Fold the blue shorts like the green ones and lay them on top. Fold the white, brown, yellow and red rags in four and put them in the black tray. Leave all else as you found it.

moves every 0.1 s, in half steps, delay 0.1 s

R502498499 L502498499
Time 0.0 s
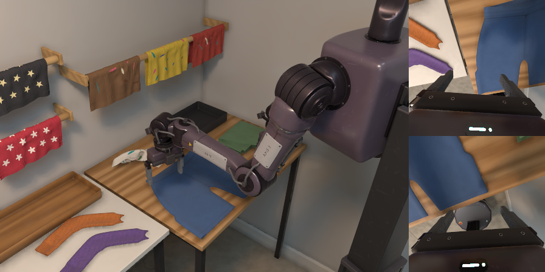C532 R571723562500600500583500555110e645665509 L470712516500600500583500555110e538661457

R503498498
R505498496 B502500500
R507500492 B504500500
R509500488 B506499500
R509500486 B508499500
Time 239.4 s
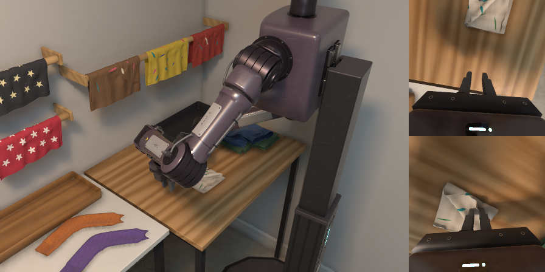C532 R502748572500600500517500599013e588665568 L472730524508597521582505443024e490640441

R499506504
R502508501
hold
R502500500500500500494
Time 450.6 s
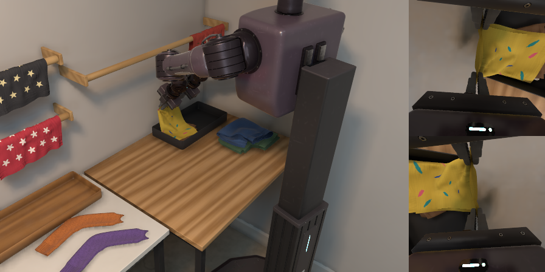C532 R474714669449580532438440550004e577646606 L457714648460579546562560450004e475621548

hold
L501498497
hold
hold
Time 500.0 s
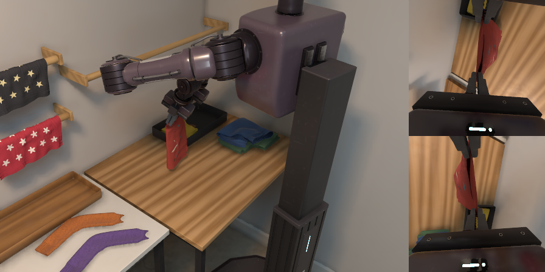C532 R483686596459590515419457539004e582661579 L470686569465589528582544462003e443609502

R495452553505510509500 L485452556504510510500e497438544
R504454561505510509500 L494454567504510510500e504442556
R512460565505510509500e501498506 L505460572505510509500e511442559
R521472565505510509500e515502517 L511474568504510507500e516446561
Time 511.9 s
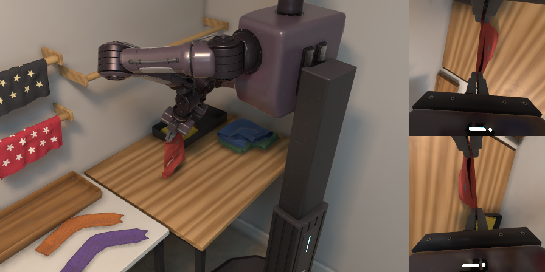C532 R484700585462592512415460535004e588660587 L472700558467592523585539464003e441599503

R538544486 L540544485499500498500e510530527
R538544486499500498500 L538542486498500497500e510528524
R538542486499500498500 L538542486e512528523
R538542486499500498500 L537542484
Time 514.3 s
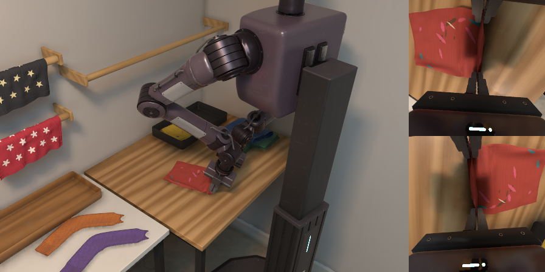C532 R525748568470595509412469537004e613655600 L513748541475595520588531463003e463637520

hold
hold
R499500498 L499500498
hold
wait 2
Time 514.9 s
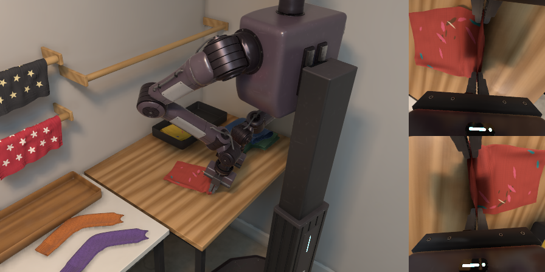C532 R525748568470595509412469537004e613655600 L513748541475595520588531463003e463637520

R503502498500500500511 L503502498500500500512
R505502497500500500516 L505504497502500499517
R509500495 L510502496
R511498495 L511498495
R511492495 L511492495499500498500
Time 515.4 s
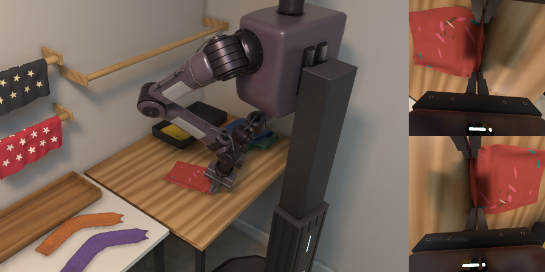C532 R526748568470595509412469537006e613655600 L514749540475595520588531463003e463637520

R511486495498500497500 L510486496498500497509
R507478496497500495500 L507478496497500495500
R503468498498500492504 L503468498498500492500
R497458499495500489500 L498458501496500490500
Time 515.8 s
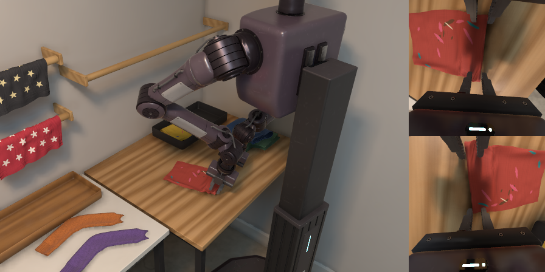C532 R528746567472596507412472537020e616655600 L516746540478596519588528463022e462637518

R493452500495500489500 L494452501495500489503e467468480
R487458506496500490500 L488458503496500490500e470466486
R479466508498500492503 L481466507496500493500
R470464512498500492500 L470464512496500493500
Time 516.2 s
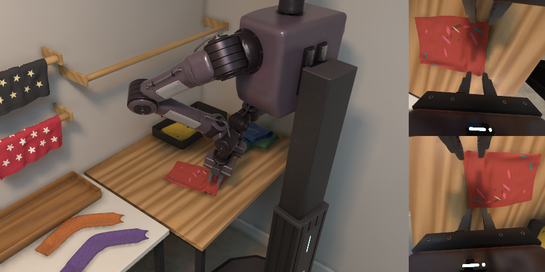C532 R526736568480598504410480538024e616657594 L514736540485598516590520462025e456631514

R461458517496500490500 L459458518496500490503
R454462521496500490500 L453462519496500490500
R452470520498500492500 L449470520496500490500e472452477
R448474523498500492500 L448474523496500490500e476452480
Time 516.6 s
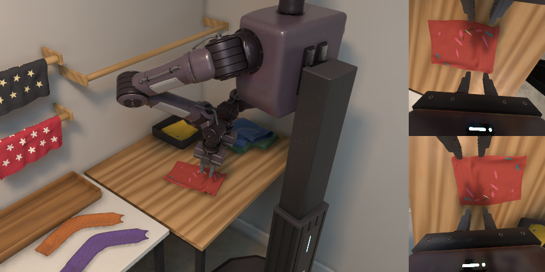C532 R517728572486599502409486539027e607663582 L506728544492599513591513461028e449621508

R445476525498500492503 L446476526498500492500
R443478526498498492500 L444480527496498493500
R446482524498498492500 L446484524496498493500
R466488514e442486510 L467488515
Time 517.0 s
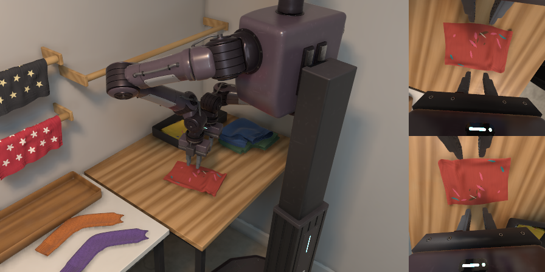C532 R505723577492600499408493538027e589663573 L493723550498599510592505462028e444612503

Re469488531 L490496504
Re481488542
Re484484547
Re484480550 L504498500
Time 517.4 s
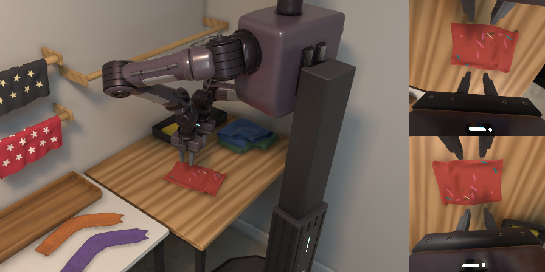C532 R500722579494600499408495538030e581661578 L488722552500600510592503462028e443610502

Re484478554
R487496506499500498500e469474545 L487498506499500498503
R462492519497500495500 L463492516499500494500
R445490525496500493500 L445490525498500492500
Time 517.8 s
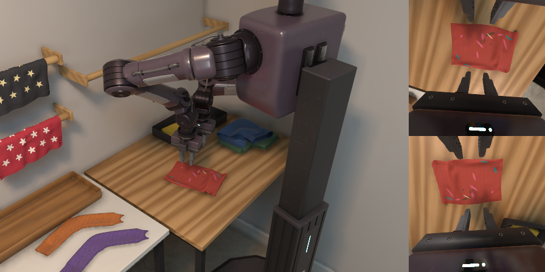C532 R499721580495600499408495538030e577657589 L488721552501600509592503462028e443610501

R440490525496500493500 L439492526496500490500e497480502
R445492525498500492500 L445494525496500493500
R453494522499500494500 L453494522497500495500
R464496518498500497500 L464496518499500494500
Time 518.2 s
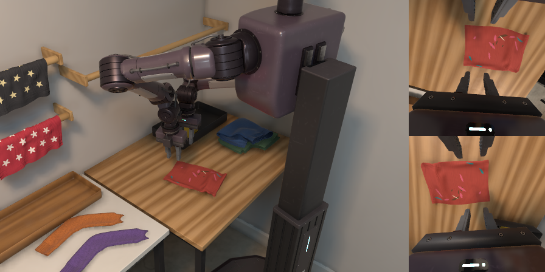C532 R486720586501600496408502538030e561647591 L474720558507600507592496462031e442606500

R475496513499500498500 L475496513
R487496506 L486496508
R497496502500500500500 L495498503500500500500
hold
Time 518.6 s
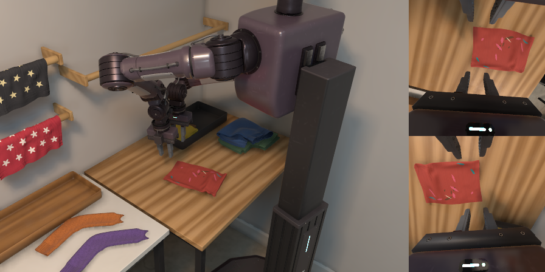C532 R479720589503600495408505538030e553640591 L468720561510599506592493462031e442605501

R504498500
hold
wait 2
R507498500 L504498500
hold
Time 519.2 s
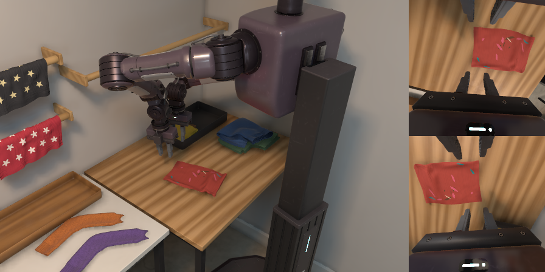C532 R479720589503600495408505538030e553640590 L467720561510599506592493462031e442605501

L504498500
hold
hold
R503500498 L503502501
R504512500e496510500 L503514501e501514509
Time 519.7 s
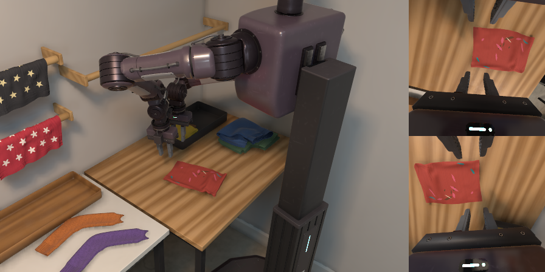C532 R479720589503600495408505538030e553640591 L468720561510599506592493462031e442605501

R504528500e496528500 L503528498e500530507
R504540500e496538500 L502540499e500542504
R502548499e494538499 L500548500e501548506
R503550501e496538498 L502550499e502550508
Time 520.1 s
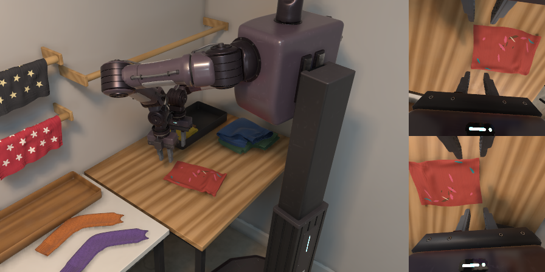C532 R479727589503600495408505538030e553646591 L468728561510599506592493462031e442611501

R504542500e497536499 L503542498e501546506
R504534500e496534500 L504536500e500540504
R504534500e496534500 L504534500e500540504
R504538500e496536500 L503536501e500542504
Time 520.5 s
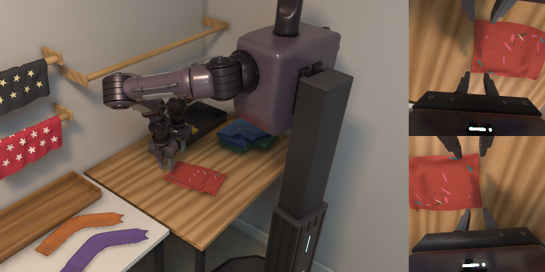C532 R479737589504600495408505538030e553655590 L468737561510599506592493462031e442620502

R503538498e496536500 L502538499e500544504
R504532500e496536500 L502534499e499540503
R502518499e496530500 L502520499e498530501
hold
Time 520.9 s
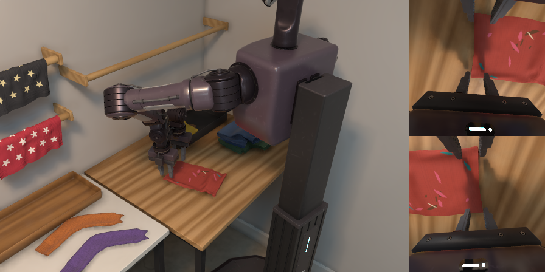C532 R479745589504600495408505538030e553664591 L468746561510599506592493462031e442629502

R503498498
L504498500
hold
hold
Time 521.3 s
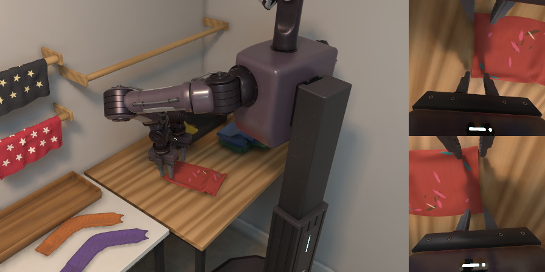C532 R479745589503600495408505538030e553666590 L468746561510599506592493462031e442631501

R504510500 L504510502
R504518500 L504520502
R504522500 L504522502
R504518500 L504518502
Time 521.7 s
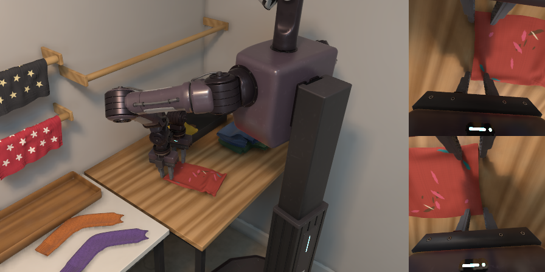C532 R479748589504600495408505538030e553666590 L468749562510599506592493462031e442632502

R504512500 L503512501
R504506500 L502506499498500501497
L502504499498500501496
L502504499500500500509
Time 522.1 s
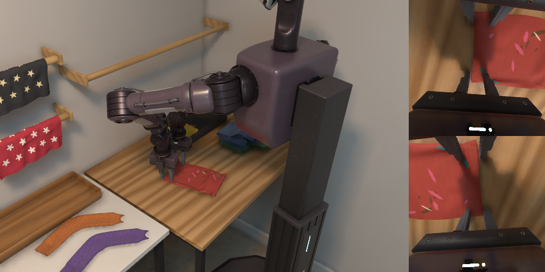C532 R479750589503600495408505538030e553666590 L468750562509599506592493462031e443633504

hold
R504504500500500500492 L502504499499500498490
L503504498499500498496
hold
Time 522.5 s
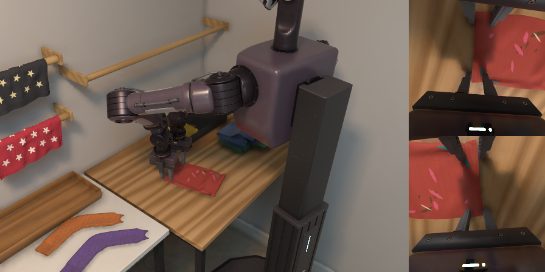C532 R479750589503600495408505538030e553666590 L468750562510599505592493462027e443634504

hold
hold
hold
R506504499499500498496 L505504497500500500494
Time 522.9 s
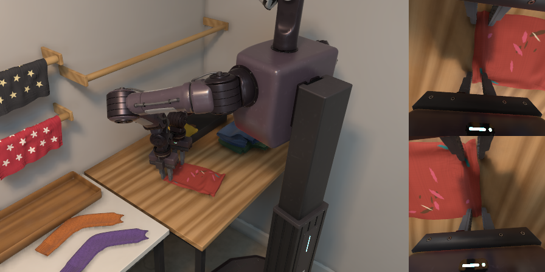C532 R479751589503600495408505538022e553666590 L468750562510599506592493462024e443634504

R508504498
R510504496500500500492 L509504495499500498490
R511504495 L511504495
R512504497 L509504495500500500497
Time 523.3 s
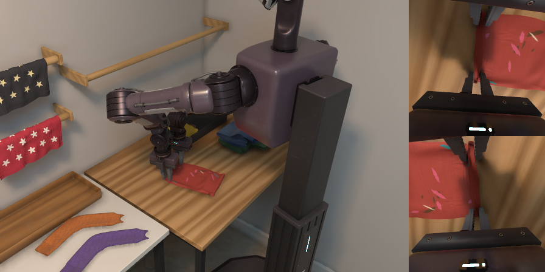C532 R479750589503600495408505538011e554667590 L469750562510599506592493462014e443634504

R512504497 L509504495500500500500
R511504498 L509504495
hold
R509504499499500498503
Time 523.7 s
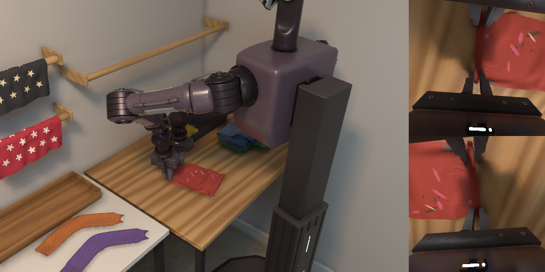C532 R480750588503600495408504538011e555668590 L469750562510599506592493462013e443634503

hold
hold
hold
R507504500500500500497
hold
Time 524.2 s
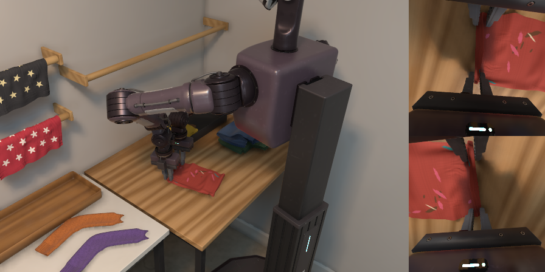C532 R481750588503600495408505538014e555668590 L470750562510599506592493462013e443634503

hold
R507504500500498500509
hold
hold
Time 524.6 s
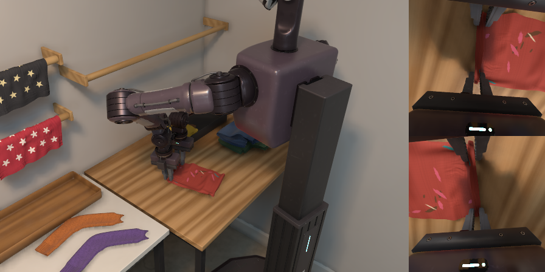C532 R481750588503600495408504538011e555668590 L470750562510599506592493462013e443634503

hold
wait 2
R504504500501500497494
R504504500501500497494
R504504500500502500494
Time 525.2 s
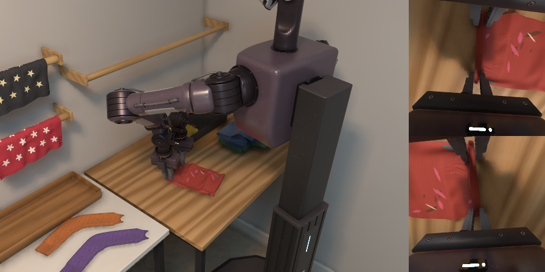C532 R481750588504600495408505538013e555668590 L470750562510599506592493462013e443634503

hold
R507504500500500500500
R507504500500500500495
hold
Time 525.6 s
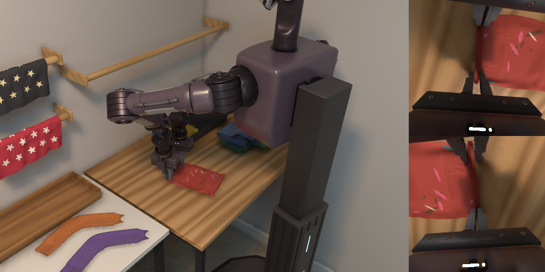C532 R481750588503600495408505538003e555668590 L470750562510599506592493462013e443634503

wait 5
R506498499
R507494500
R506488501
R506484499
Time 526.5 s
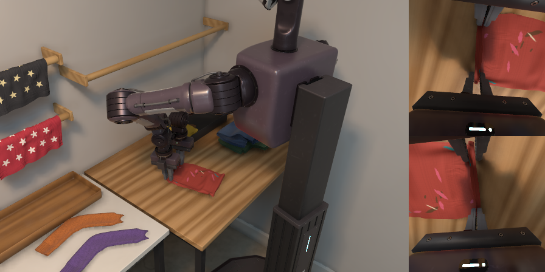C532 R481750588503600495408505538002e555668590 L470750562510599506592493462013e443634503

R510486496
R514492496
R512496497
hold
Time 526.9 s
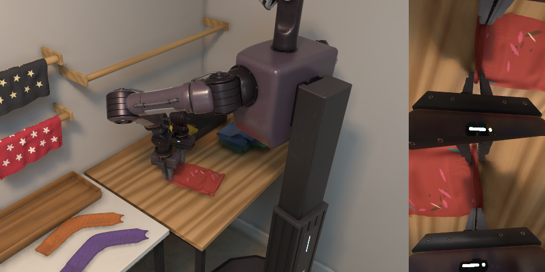C532 R482748588503600495408505539002e557669591 L470750562510599506592493462013e443634503

hold
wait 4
R502498499
hold
hold
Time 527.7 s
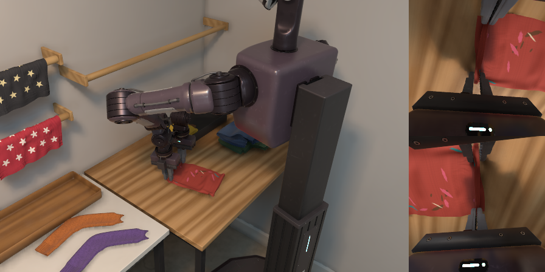C532 R483748587503600495408505539002e557669591 L470750562510599506592493462013e443634503

hold
R505504497501498502500
R507508493503498505500
R507508493504500510500
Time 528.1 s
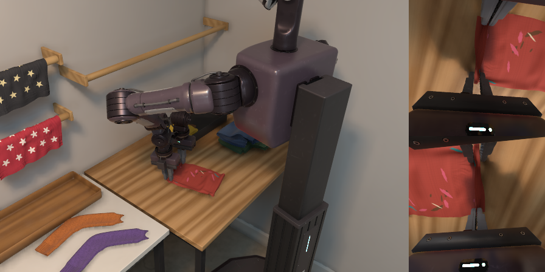C532 R483748587502600496407504538002e557670591 L470750562510599506592493462013e443634503

R505508497504500510512
R504508500501500506500
R503504501500500504521
R497500502
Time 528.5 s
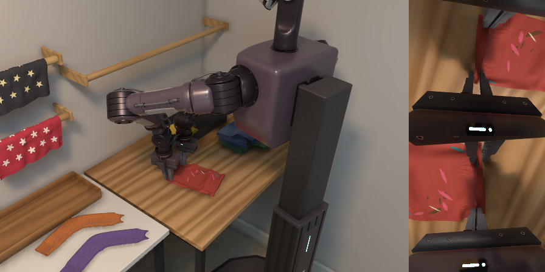C532 R483750586497600497407498538002e562673591 L470750562510599506592493462013e443634503

R493498504501500502526
R493496504
R493498504
R492498502499500498500
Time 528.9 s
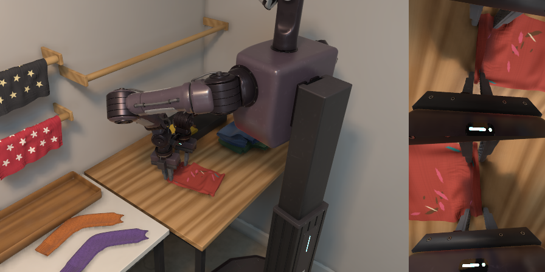C532 R482750587496600498407497538030e562673592 L470750562510599506592493462013e443634503

R496498500498500497500
R498498501
hold
hold
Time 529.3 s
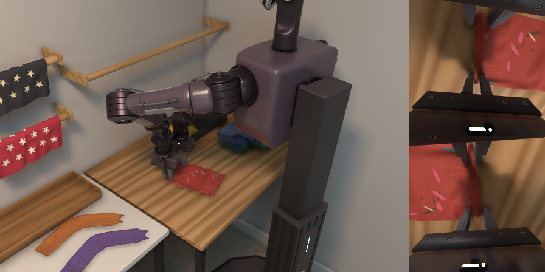C532 R480750588497600497407498538030e559671591 L470750562510599506592493462013e443634503

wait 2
R500496500500500496500
R498496501499502494500
R497498502498502492500
R498500501498500492500
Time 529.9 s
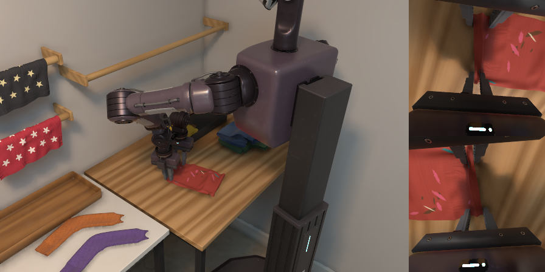C532 R480750588500600497408501538030e557669591 L470750562510599506592493462013e443634503

R500502500
R503506501499500498500
hold
R504502500
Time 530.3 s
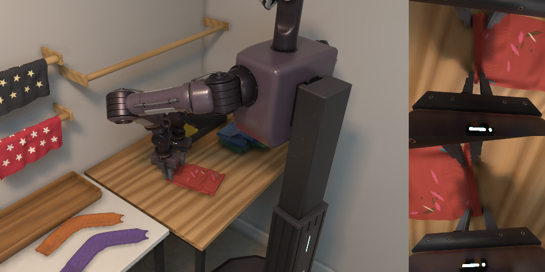C532 R479751588504600495408505538030e553666590 L470750562510599506592493462013e443634503

hold
R504502500500500500494
hold
hold
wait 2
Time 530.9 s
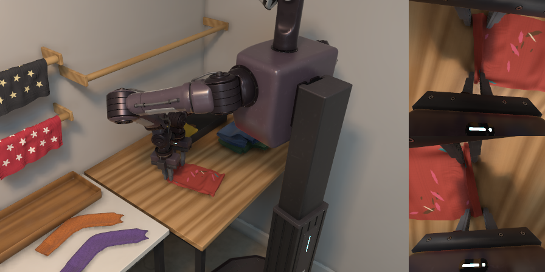C532 R479751588504600495408506538025e552666590 L470750562510599506592493462013e443634503

hold
R504502500501500502493
R506502499
R508502498500500500494
